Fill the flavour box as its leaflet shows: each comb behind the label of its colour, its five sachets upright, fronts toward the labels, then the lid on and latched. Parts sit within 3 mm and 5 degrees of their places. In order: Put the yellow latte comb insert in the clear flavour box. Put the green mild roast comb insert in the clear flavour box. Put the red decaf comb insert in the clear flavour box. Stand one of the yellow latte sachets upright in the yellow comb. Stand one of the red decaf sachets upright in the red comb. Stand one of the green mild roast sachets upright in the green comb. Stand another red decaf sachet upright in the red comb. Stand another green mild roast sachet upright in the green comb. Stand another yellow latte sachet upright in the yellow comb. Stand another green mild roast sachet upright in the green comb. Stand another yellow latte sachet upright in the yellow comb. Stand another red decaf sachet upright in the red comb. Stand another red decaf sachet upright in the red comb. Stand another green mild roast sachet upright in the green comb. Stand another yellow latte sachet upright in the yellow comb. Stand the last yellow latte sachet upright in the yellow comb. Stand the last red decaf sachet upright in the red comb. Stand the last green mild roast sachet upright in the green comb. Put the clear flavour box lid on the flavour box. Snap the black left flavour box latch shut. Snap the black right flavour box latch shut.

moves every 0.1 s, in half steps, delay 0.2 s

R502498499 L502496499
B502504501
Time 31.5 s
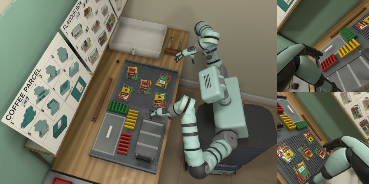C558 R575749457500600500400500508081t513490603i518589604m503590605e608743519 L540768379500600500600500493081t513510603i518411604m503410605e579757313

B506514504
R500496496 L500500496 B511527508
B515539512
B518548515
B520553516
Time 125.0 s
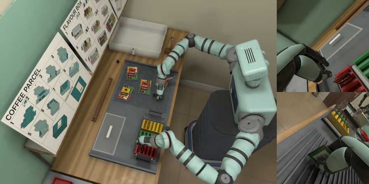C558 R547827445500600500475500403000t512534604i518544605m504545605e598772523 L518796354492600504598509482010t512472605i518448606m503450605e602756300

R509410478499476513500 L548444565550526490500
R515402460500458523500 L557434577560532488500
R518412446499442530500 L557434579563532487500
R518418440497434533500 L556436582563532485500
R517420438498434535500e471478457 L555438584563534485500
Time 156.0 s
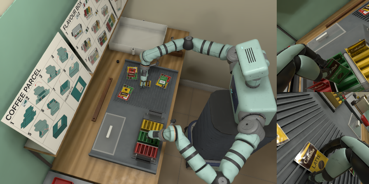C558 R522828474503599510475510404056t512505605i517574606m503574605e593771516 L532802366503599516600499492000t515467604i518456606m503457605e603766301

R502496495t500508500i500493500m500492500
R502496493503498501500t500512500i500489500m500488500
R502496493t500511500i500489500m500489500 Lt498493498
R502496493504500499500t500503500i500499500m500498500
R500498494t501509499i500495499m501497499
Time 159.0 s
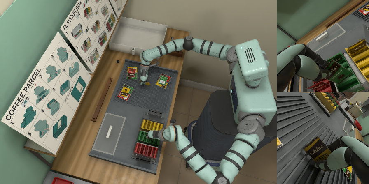C558 R521826471500600500475500403001t512532605i518545606m503546606e593772516 L532802366503599516600499492000t512469604i518457606m503457605e603766301

Rt501511497i500494498m501495499 Lt500492497i500504499
Rt501515495i499490497m501493498
R504496499t502517494i499488496m501493497
hold
hold
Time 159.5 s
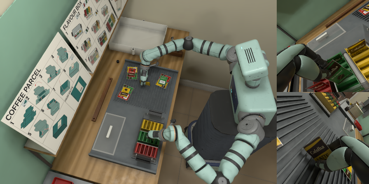C558 R521826471500600500475500403000t513534604i518545606m504545606e593772516 L532802366503599516600499492000t512469604i518458606m503456605e603766301

L502484499
L502472499
L503468501
L503470501t501491497i499503499m500503498
L503480501
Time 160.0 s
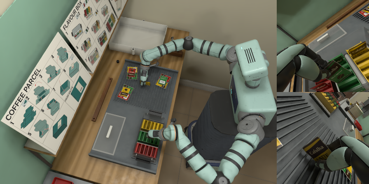C558 R521826471500600500475500403000t513534605i519544605m504545606e593772516 L532799366503599516600499492000t512469604i518458606m503456605e602765301

L503492501
hold
hold
L503504501503506507500
L504512500504510516500
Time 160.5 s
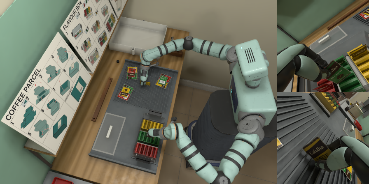C558 R521826471500600500475500403000t513534605i519544605m504545606e593772516 L532796366503599516600499492000t512469604i518457606m503456605e602763301

L506514500505512519500
L506512500506512517500
L504506499504506511500
L503502501
hold
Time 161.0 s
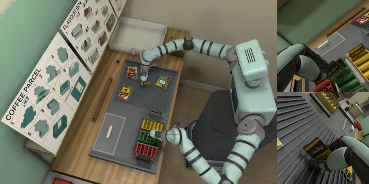C558 R521826471500600500475500403000t513534605i519544605m504545606e593772516 L532799366491598520598512484000t512469604i518457606m503456605e607767297

hold
L502502499504502499500
L503508497506504498500
L503512497
L502514499
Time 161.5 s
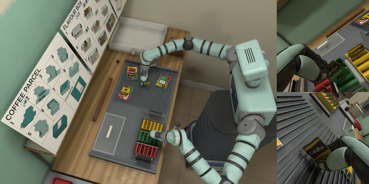C558 R521826471500600500475500403000t513534605i519544605m504545606e593772516 L532800366491597522598513483000t512469604i518457606m503456605e608768297

L502508499497500499500
L502500499494500500500
Rt503517493 L502498499
Lt502491497
hold
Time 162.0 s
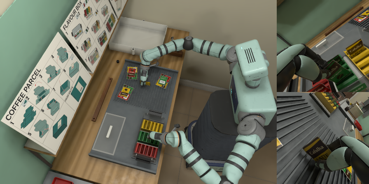C558 R521826471500600500475500403000t513534605i519544605m504545606e593772516 L532803366492598521598512482000t512469604i518457606m503456604e608769297

hold
hold
L502498499499500503500
L502502499497500503500
L503504503496500501500
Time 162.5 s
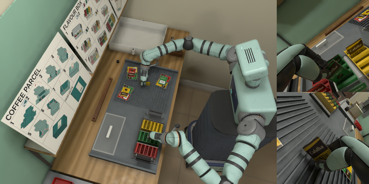C558 R521826471500600500475500403000t514534605i519544606m504545605e593772516 L532803366492598520598512482000t512469604i518457606m503456604e608769297

L503506507492500501500
L504506509488500502500
L505512513487500505500
L506520515485500506500
L505524513484500504500
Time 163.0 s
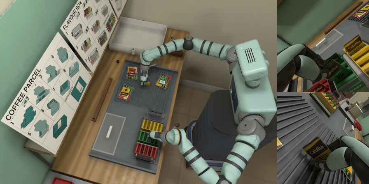C558 R521826471500600500475500403000t514534605i519544606m504545605e593772516 L532806367489599513597513481000t512469604i518457606m503456604e607770298

L504520511486500503500
L503512507
hold
hold
hold
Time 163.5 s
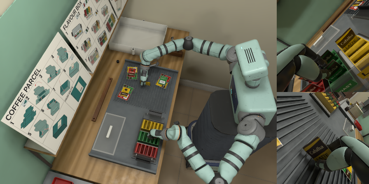C558 R521826471500600500475500403000t514534605i519544606m504545605e593772516 L532811369486599503597514479000t512469604i518457606m503456604e604775301

L504496499t501496498i500502499m500502499
Lt499500500i500499500m500501500
L504496500t500501500m500499500
L504498500497500499500t500501500i500497501m500498500
Lt501501500i500495501m500497500
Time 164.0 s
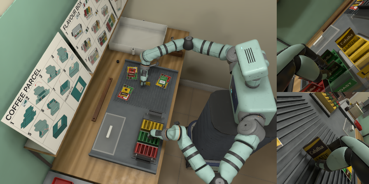C558 R521826471500600500475500403000t514534605i519544606m504545605e593772516 L533811369487599503597514479001t512471604i518458605m503456605e604774301

L500494500500500500500t500502500i500495501m500496500
L500484500t500502500i500496500
L503472501t500501500i500492501m500497500
L504458500t500499500i500492500
L503448501m500498501
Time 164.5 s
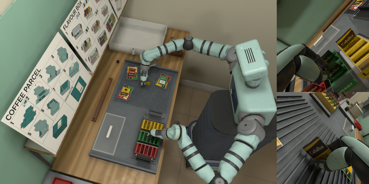C558 R521826471500600500475500403000t514534605i519544606m504545605e593772516 L533809369487599502597513479007t512473604i517456606m503452605e603773301

L501442502t501499500i500495499
L502442499i500499499
L502462499
hold
hold
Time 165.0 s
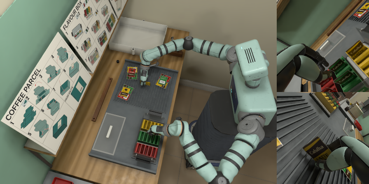C558 R521826471500600500475500403000t514534605i519544606m504545605e593772516 L533796369487599502597513479010t513472604i517449606m503450605e602767301

hold
hold
R505452490498512494500 L496474546526484490500t500503500i500497500m501497500
R507410478494526485500 L489452592550468479500t500506500i500494500m501493500
R508410465491542476500 L488446609559464476500
R510426453490556467500 L489448609560462478500m500496500
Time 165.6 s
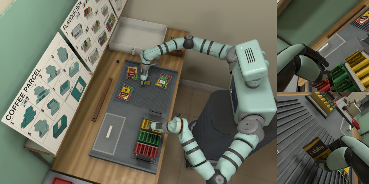C558 R521820469503600499469500405000t514534605i519544606m504545605e593770517 L532793376492599515599510489012t513473604i517449605m503449605e600766303

R512432446489562464500 L491448608560462478500
R512434446489562464500t503518493i497488495e495448491 L491448606560462478500
R515436448489562464500e494446489 L491450608562462477500
R515436448487562464500e496450489 L493454607560464478500
R515436448487564464500e494450485 L494476603547472482500
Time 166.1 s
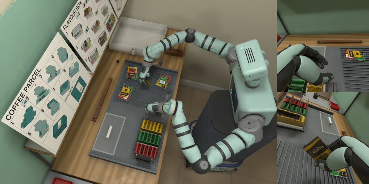C558 R525800455529594481426509434000t514534604i517545606m504545605e592756517 L529778408498577564596483523021t513477604i517444605m504444605e585767320

R514440452489558466500e495450481 L493496590530480489500
R508462471492536479500t500515493i502488495m500496498 L498502552516490496500
R505484490497512493500 L502500516
Rt498515493i502487494
hold
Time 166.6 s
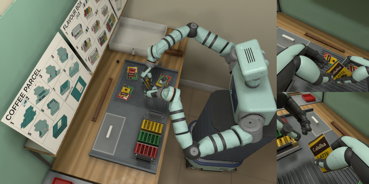C558 R527787444538582457408528471000t516535604i515546606m504543605e592743515 L527774430492554584587462532021t513478604i517444605m504444605e578771337

hold
hold
L501496497
Rt496515494
hold
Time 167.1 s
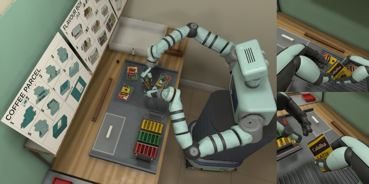C558 R527787444538582457408528471000t516535604i516546606m504543605e592743515 L527774430492554584587463532021t513478604i517444605m504444605e578771337

hold
L482508503510524486500t500495500i500505500m500505500
L466518506519544476500
L478518515518530485500i500506500m500505500
Rt496516493 L496514523509510495500t500496500i500506500m500506500
